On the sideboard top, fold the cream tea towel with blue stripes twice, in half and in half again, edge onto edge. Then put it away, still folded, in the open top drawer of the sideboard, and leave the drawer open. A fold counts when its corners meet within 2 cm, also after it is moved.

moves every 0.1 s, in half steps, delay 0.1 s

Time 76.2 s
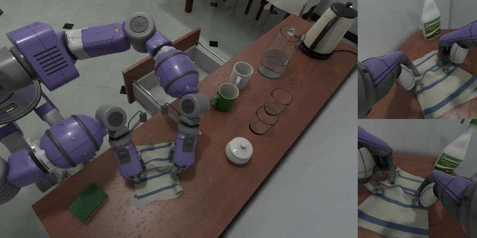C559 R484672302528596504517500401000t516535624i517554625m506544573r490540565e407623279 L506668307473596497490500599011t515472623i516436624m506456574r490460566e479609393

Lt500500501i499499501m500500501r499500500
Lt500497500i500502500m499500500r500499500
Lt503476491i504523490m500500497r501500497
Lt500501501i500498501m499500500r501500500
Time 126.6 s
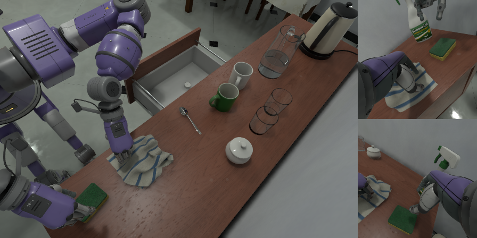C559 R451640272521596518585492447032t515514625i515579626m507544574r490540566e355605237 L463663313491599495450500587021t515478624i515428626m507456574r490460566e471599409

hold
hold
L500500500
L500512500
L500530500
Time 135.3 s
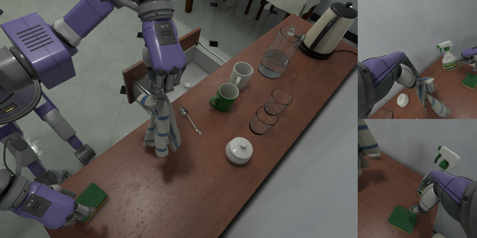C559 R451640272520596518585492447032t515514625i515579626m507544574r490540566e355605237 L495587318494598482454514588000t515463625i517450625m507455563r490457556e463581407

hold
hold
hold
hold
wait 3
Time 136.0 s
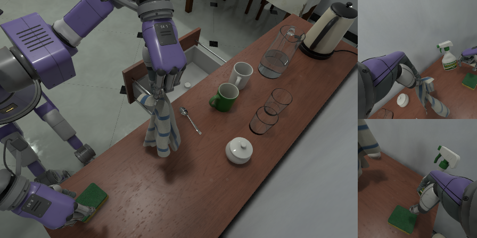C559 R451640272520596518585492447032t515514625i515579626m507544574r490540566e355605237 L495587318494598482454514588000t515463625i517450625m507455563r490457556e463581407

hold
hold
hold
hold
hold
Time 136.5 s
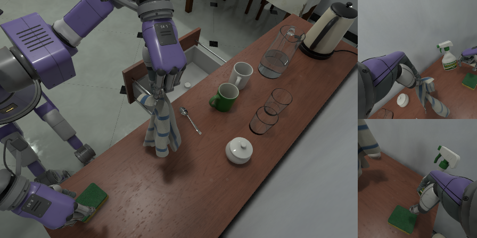C559 R451640272520596518585492447032t515514625i515579626m507544574r490540566e355605237 L495587318494598482454514588000t515463625i517450625m507455563r490457556e463581407

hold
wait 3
R510484510513496500500t500497500i500503500 L502496504500514500500
R520470521528494501500 L504492507500530500500
R528462526536494503500 L504490507500536500500
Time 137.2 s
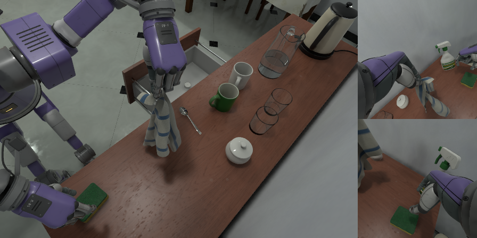C559 R453637274520594527586497449035t515512625i515581626m507544574r490540566e356605238 L495587318492598482462514592000t515463625i517450625m507455563r490457556e464582406

R529462525539494504500 L504490507500538500500
R530462527538492502500 L502490508500538500500
R532464526537494501500 L502490508498536501500
R541466526537494501500 L502488508500536500500
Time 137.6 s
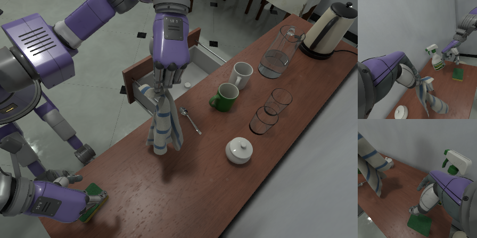C559 R460628281515582555588514455036t515511625i515582626m507544574r490540566e362607239 L495584320487598485492514599000t515463625i517450625m507455563r490457556e466582401

R549470524538494502500 L502488508500538500500
R555474522535494502500 L501488506500536500500
R560476522533494503500 L502488508500532500500
R563482520529494503500 L503488510500530500500
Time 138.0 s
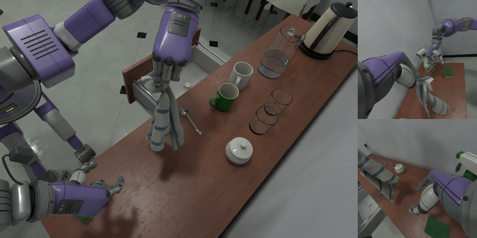C559 R471622286511568573590525463036t515511625i515582626m507544574r490540566e374611244 L496582322484598488514514598000t514463625i517450625m507455563r490457556e467581392

R565484519526496502500 L502490508500528500500
R562486519525498500500 L501492506500524500500t502486496
R554488516523498501500 L501490506502522499500
R533494510513498500500 L500494504502514499500
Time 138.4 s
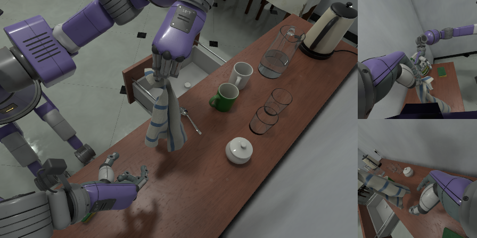C559 R484618291507552585590533472036t515511625i515582626m507544574r490540566e387613253 L496579324482598491533514593000t514463625i517450625m507455563r490457556e468579383

hold
hold
R499498498
hold
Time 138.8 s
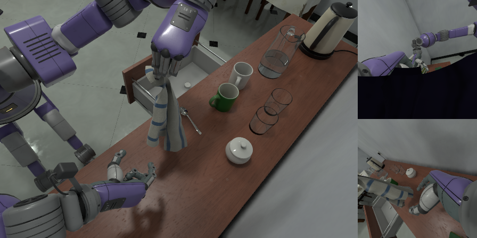C559 R485618291508552585590532472036t515511625i515582626m507544574r490540566e388613254 L496580324482598492534514593000t514463625i517450625m507455563r490457556e468579382

hold
hold
hold
L500498500
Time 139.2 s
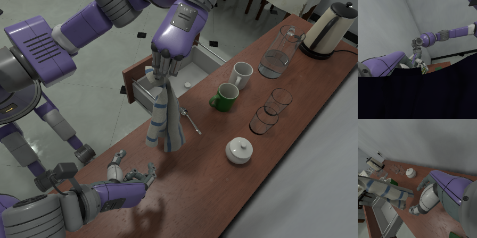C559 R485618291508552585590532472036t515511625i515582626m507544574r490540566e388613254 L496580324482598492534514593000t514463625i517450625m507455563r490457556e468579382

hold
hold
hold
hold
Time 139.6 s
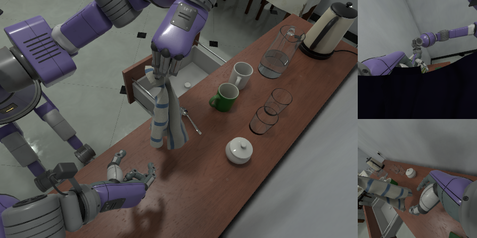C559 R485618291508552585590532472036t515511625i515582626m507544574r490540566e388613254 L496579324482598492534514593000t514463625i517450625m507455563r490457556e468579382

hold
hold
hold
hold
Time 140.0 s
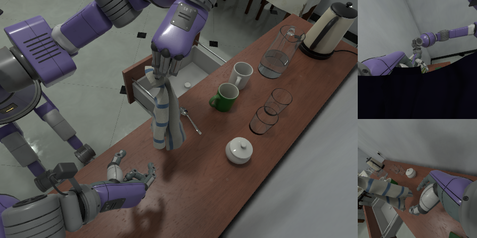C559 R485618291508552585590532472036t515511625i515582626m507544574r490540566e388613254 L496579324482598492534514593000t514463625i517450625m507455563r490457556e468579382

hold
hold
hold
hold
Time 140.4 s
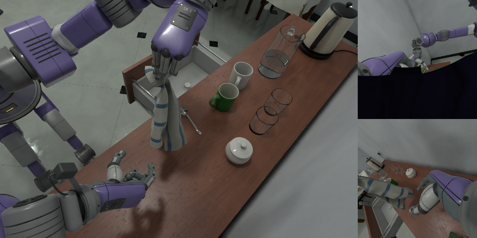C559 R485618291508552585590532472036t515511625i515582626m507544574r490540566e388613254 L496579324482598492534514593000t514463625i517450625m507455563r490457556e468579382

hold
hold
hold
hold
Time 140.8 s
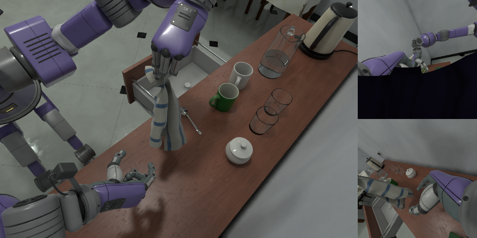C559 R485618291508552585590532472036t515511625i515582626m507544574r490540566e388613254 L496579324482598492534514593000t514463625i517450625m507455563r490457556e468579382

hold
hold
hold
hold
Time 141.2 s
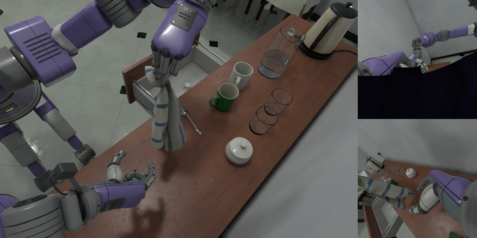C559 R485618291508552585590532472036t515511625i515582626m507544574r490540566e388613254 L496579324482598492534514593000t514463625i517450625m507455563r490457556e468579382

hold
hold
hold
R499500498499506498500 L503498496500486500500
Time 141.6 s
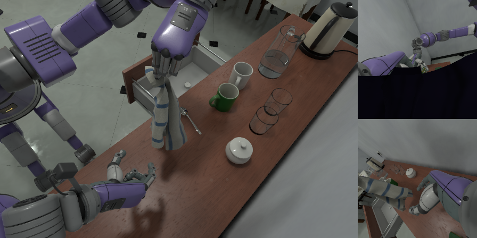C559 R485618291508552585590532472036t515511625i515582626m507544574r490540566e388613254 L496579324482598492534514593000t514463625i517450625m507455563r490457556e468579382

R496498497500512496500 L505498493500474500500
R494496497499514494500 L504498491500468500500
R495496496499514494500 L504496491500466500500
R496496497499512494500e475490484 L504498491500466500500
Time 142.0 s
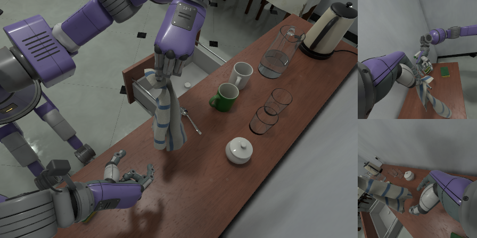C559 R484617290519552583588528463036t515511625i515582626m507544574r490540566e384613250 L497579322484598488511513599000t514463625i517450625m507455563r490457556e467579389

R495496498499512494500 L505498493498466501500e494502535
R494496497497514495500 L504496491498466501500
R495502496497514495500 L504500491500466500500
R497492495498514492500 L503494489499468498500
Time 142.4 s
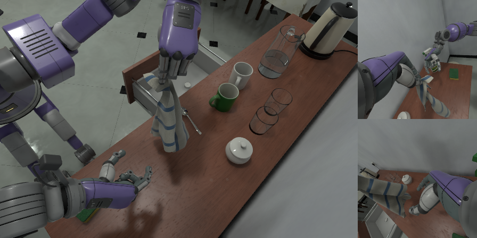C559 R484617289529553580586523454036t515511625i515582626m507544574r490540566e379612247 L498579320488598485486514598000t515463625i517450625m507455563r490457556e465579395

R495498498499514494500 L504498491499468498500
R495496498499514494500 L505498493500468500500
R497496499499514494500e482482492 L506498490500466500500
R496496497499514494500 L506498490500466500500
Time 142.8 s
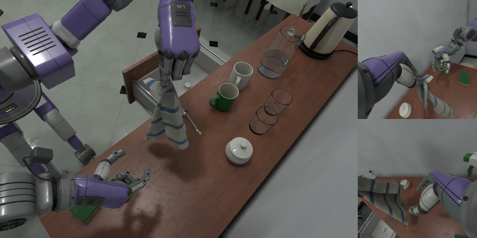C559 R483616289538552577582520446036t515511625i515582626m507544574r490540566e375610245 L499578318491598482466514593000t515463625i517450625m507455563r490457556e463577399

R497496499498514492500 L503496489500468500500
R497498499496516493500 L503498489500468500500
R498498501496516493500 L505498488500468500500
R498496501498516492500 L506498490500468500500
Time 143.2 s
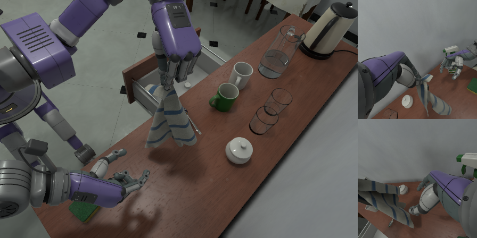C559 R483615288549551570576514437036t515511625i515582626m507544574r490540566e372607244 L500578315495598481445514582000t515463625i517450625m507455563r490457556e460574400

R498496501498516492500 L507496487502466499500
R498496501498518492500 L507496487501466497500
R499498503498520492500 L506496486499468498500
R500496504497520490500 L507498487500466500500
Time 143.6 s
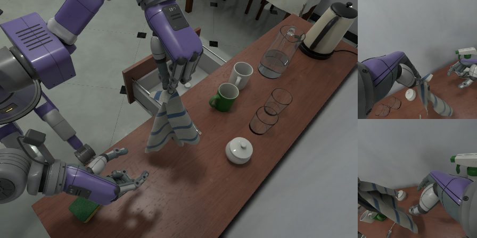C559 R483615288561549563568509427036t515511625i515582626m507544574r490540566e371605244 L502577313501598480427514567000t516463625i517450625m507455563r490457556e457570398

R503496505497520490500 L506498486500466500500
R502496504498520492500 L506496486500468500500
R502496504498520492500 L508496485500468500500e489482472
R503496505497520490500 L508496485500466500500e496488468
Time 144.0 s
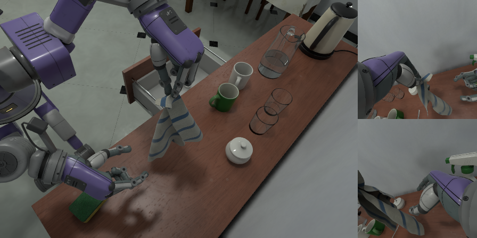C559 R484613289572545552557503418036t515511625i515582626m507544574r490540566e373605245 L503576310505598481413514548000t516463625i517450625m507455563r490457556e453565394

R503498505497520490500 L506498486500468500500e499492469
R502498504499512494500 L504498491500480500500e500496479
hold
R500500500
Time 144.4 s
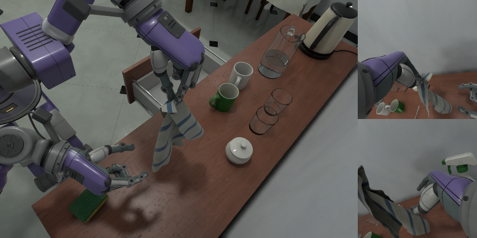C559 R485613289579542545549500413036t515511625i515582626m507544574r490540566e375605246 L504576308508598482407514534000t516463625i517450625m507455563r490457556e453564389

hold
hold
hold
hold
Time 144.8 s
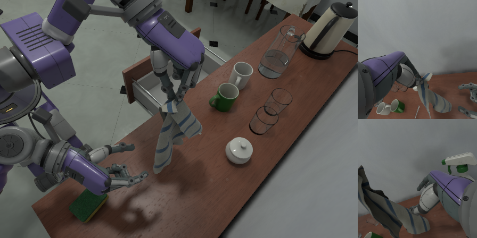C559 R485613289579542545550500413036t515511625i515582626m507544574r490540566e375605246 L504576308508598482407514534000t516463625i517450625m507455563r490457556e453564389

hold
hold
hold
hold
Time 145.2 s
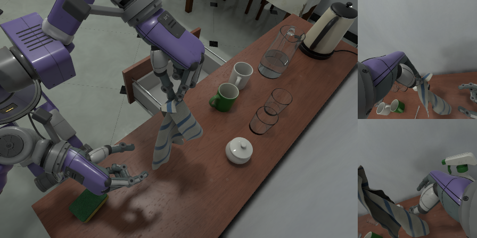C559 R485613289579542545550500413036t515511625i515582626m507544574r490540566e375605246 L504576308508598482407514534000t516463625i517450625m507455563r490457556e453564389

hold
hold
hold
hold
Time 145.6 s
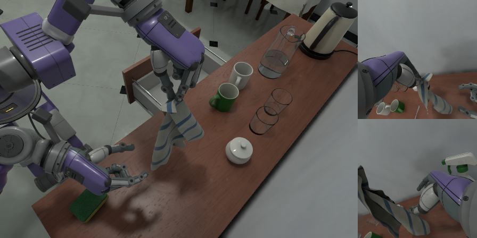C559 R485613289579542545550500413036t515511625i515582626m507544574r490540566e375605246 L504576308508598482407514534000t516463625i517450625m507455563r490457556e453564389

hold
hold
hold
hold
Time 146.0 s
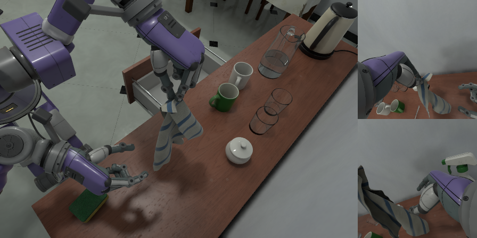C559 R485613289579542545550500413036t515511625i515582626m507544574r490540566e375605246 L504576308508598482407514534000t516463625i517450625m507455563r490457556e453564389

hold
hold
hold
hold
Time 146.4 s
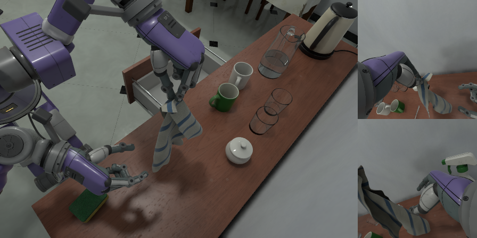C559 R485613289579542545550500413036t515511625i515582626m507544574r490540566e375605246 L504576308508598482407514534000t516463625i517450625m507455563r490457556e453564389

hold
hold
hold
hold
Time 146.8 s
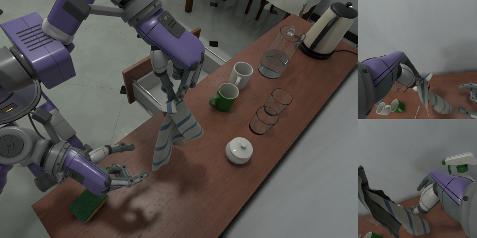C559 R485613289579542545550500413036t515511625i515582626m507544574r490540566e375605246 L504576308508598482407514534000t516463625i517450625m507455563r490457556e453564389

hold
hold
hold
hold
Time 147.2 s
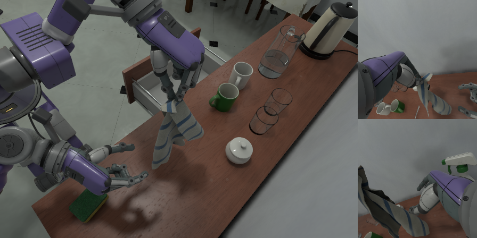C559 R485613289579542545550500413036t515511625i515582626m507544574r490540566e375605246 L504576308508598482407514534000t516463625i517450625m507455563r490457556e453564389

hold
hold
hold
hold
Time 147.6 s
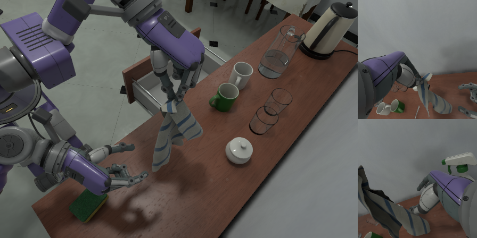C559 R485613289579542545550500413036t515511625i515582626m507544574r490540566e375605246 L504576308508598482407514534000t516463625i517450625m507455563r490457556e453564389

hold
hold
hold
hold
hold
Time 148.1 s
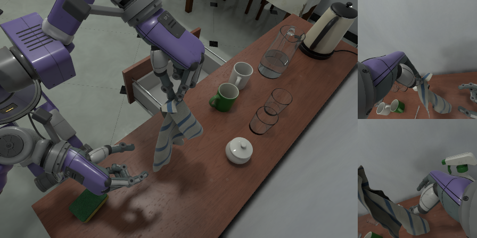C559 R485613289579542545550500413036t515511625i515582626m507544574r490540566e375605246 L504576308508598482407514534000t516463625i517450625m507455563r490457556e453564389

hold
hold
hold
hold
